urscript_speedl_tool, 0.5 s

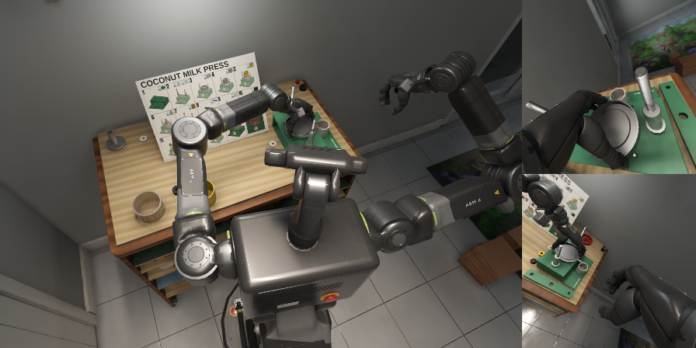R 387 657 680, 0 100 0, -36 0 93, 28, tips 15 25 124, 24 68 125, 7 68 125, -10 40 66, -22 40 59. L 159 873 799, 15 99 -7, -71 6 -70, 96, tips 15 16 121, 21 -108 123, 4 -108 125, -12 -104 122, -28 -101 104. Base. Camera 977, 1 83 55, 100 -1 0

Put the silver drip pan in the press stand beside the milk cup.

speedl(in_tool([0.000, 0.000, 0.000, 0.00, 0.00, 0.00]), a=5) # right
rq_move(181) # right
set_thumb([0.000, 0.000, 0.000]) # right
set_index([0.000, 0.000, 0.000]) # right
set_middle([0.000, 0.000, 0.000]) # right
set_ring([0.000, 0.000, 0.000]) # right
set_little([0.000, 0.000, 0.000]) # right
speedl(in_tool([0.000, 0.000, 0.006, 0.00, 0.00, 0.00]), a=5) # left
rq_move(1) # left
set_thumb([0.004, 0.022, -0.006]) # left
set_index([0.005, -0.020, -0.006]) # left
set_middle([-0.002, -0.016, -0.005]) # left
set_ring([-0.004, -0.014, -0.002]) # left
set_little([0.000, 0.000, 0.000]) # left
set_base([0.000, 0.000, 0.000])
